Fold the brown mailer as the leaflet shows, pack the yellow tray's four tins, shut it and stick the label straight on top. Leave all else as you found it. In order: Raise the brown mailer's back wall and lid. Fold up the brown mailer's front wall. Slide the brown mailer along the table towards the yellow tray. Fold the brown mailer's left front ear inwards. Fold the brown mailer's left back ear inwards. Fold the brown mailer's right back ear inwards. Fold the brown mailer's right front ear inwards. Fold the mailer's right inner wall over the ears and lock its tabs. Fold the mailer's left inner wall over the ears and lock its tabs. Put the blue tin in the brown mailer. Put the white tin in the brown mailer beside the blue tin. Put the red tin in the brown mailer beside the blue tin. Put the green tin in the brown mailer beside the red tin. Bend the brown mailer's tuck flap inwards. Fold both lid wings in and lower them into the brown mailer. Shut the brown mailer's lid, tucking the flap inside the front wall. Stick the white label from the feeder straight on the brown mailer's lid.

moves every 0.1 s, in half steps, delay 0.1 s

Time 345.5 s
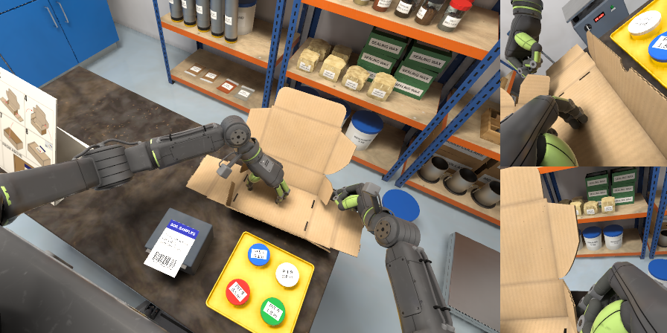C553 R567659348440570539562509578000t521544580i517549625m506544574r490540566l478539560e571614236 L523669354502600500408502539073t515497625i524409625m506409625r490460566l479461560e430626342

R450500529 Lm500494501
R454508534
R460518536i500499500
R471524537i499501500
R483526534
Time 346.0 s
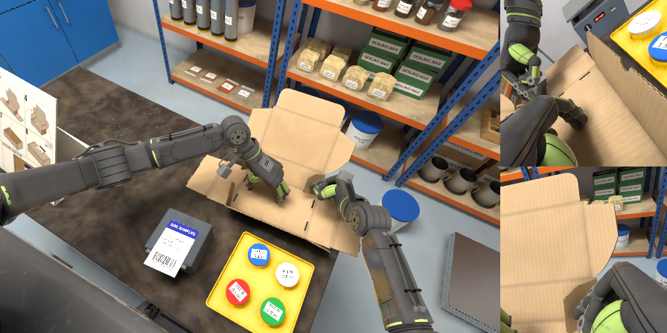C553 R555660356440570539562510578000t521544580i518545624m506544574r490540566l478539560e568618242 L523669354502600500408502539073t515497625i524409625m506409625r490460566l479461560e430626342

R494518523
R504492493 Lt499497500
R514470463e520474463
R530466451
R541476454
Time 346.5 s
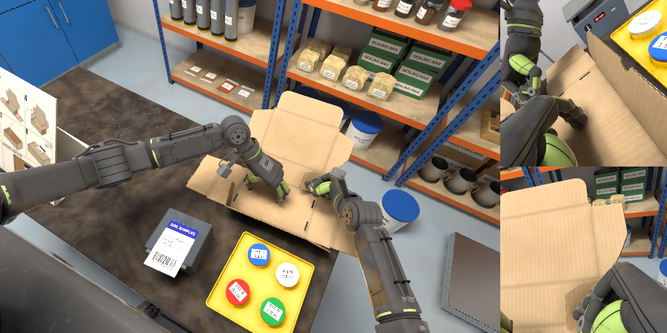C553 R555660356440570539562509578000t521544580i518545623m506544574r490540566l478539560e569617241 L523669354502600500408502539073t515497624i524409625m506409625r490460566l479461560e430626342

R547488465i500502501
R546496469
R531498458
R516496445i499502501 Lm499495501
R508494436
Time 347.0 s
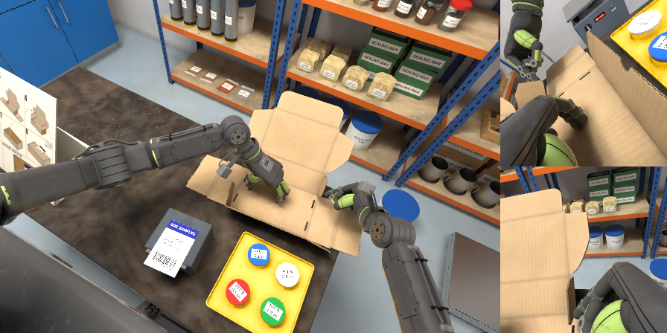C553 R566658345440570539562509578000t521544580i518547624m506544574r490540566l478539560e572611230 L523669354502600500408502539073t515497624i524409625m506409625r490460566l479461560e430626342

R508494442
R503498466 Lt499496500
hold
hold
R499498501 Lm500495501
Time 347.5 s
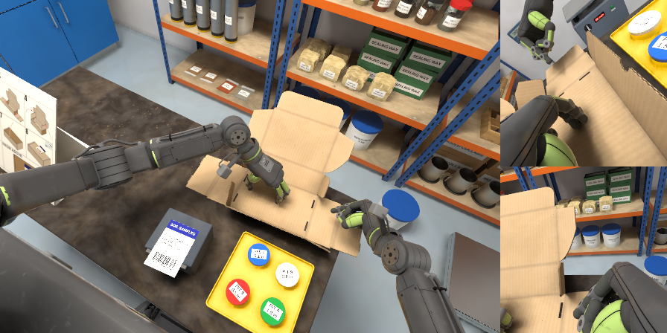C553 R567657335440570539562509578000t521544580i517547624m506544574r490540566l478539560e573607223 L523669354502600500408502539073t515497624i524409625m506409625r490460566l479461560e430626342

R504496496
R523492483
R538494465496496501500
R530504439480480511500
R509512421469464520500
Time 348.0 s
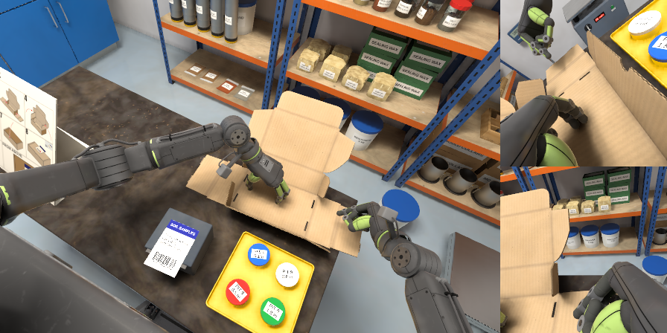C553 R571656331439570537561510579000t521544580i517547624m506544574r490540566l478539560e573605221 L523669354502600500408502539073t515497624i524409625m506409625r490460566l479461560e430626342

R488516416470464518500 Lm500495501
R474524416479472513500
R460530419
R450530435496496501500
R441524468499498501500
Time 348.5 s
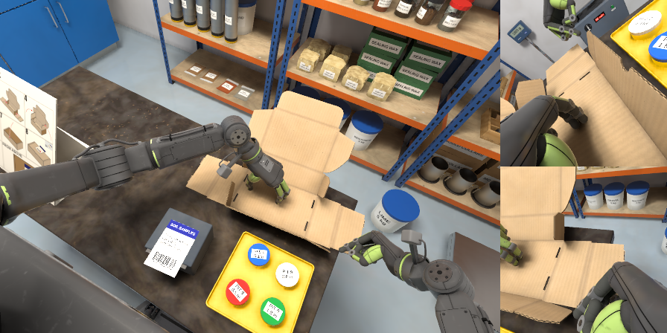C553 R568662309425566507538534586000t521544580i517547624m506544574r490540566l478539560e573601215 L523669354502600500408502539072t515497624i524409625m506409625r490460566l479461560e430626342

R443512505 Lt500497501
R471494537
R504480558
R519478565e505528551
R518484561
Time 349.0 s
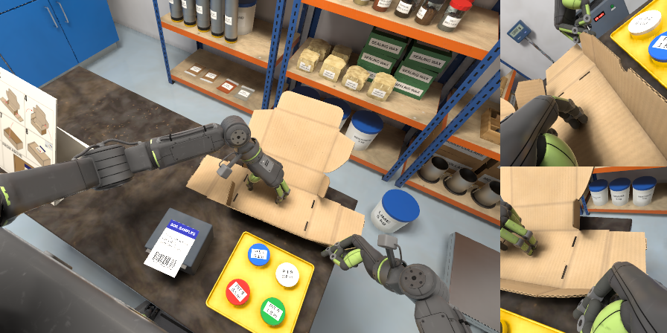C553 R559663311425566506537535586000t521544580i517546624m506544574r490540566l478539560e573603216 L523669354502600500408501539072t515496625i524409625m506409625r490460566l479461560e431626342

R508488554i500503501 Lt500498500
R495490547
R481488541
R470484535i499503501
R457486528
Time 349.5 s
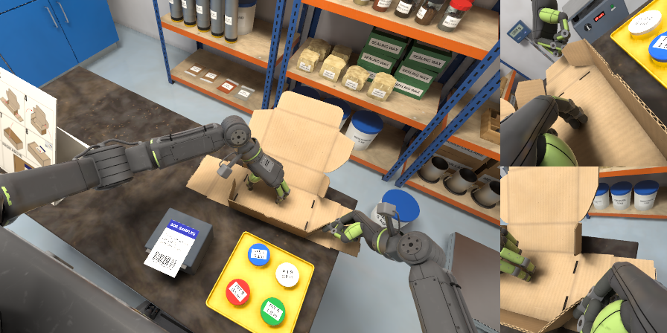C553 R560660324425566505536535586000t521544580i518547624m506544574r490540566l478539560e573608227 L523669354502600500408502539072t515497625i524409625m506409625r490460566l479461560e431626342

R449490522 Lt500498500
R443498514
R442506507
R445514498
R451518490 Lt500499500
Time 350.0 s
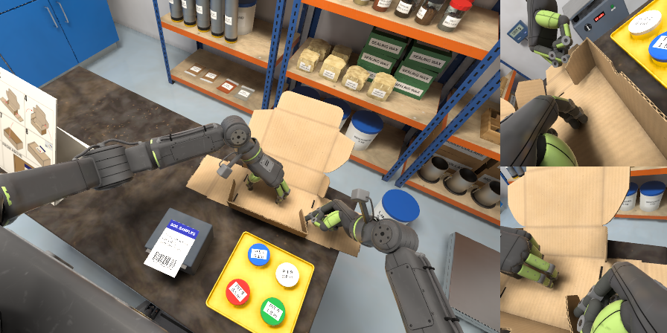C553 R547659329425566505537535586000t521544580i517549625m506544574r490540566l478539560e573610230 L523669354502600500408502539072t515497624i524409625m506409625r490460566l479461560e430626342

R461520483
R476516484i500499500
R508496503
R538478519
R555472516
